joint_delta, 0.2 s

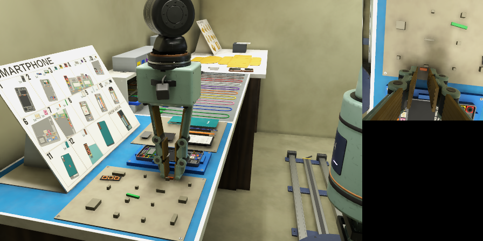R joints -34 38 121 0 21 -55, 562 362 828, 0 0 -100, 100 -1 0, 21. Torso joints 78. Camera 363 976 1181, 26 -90 -35, -96 -27 -1

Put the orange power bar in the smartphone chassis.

R500500500500500501490
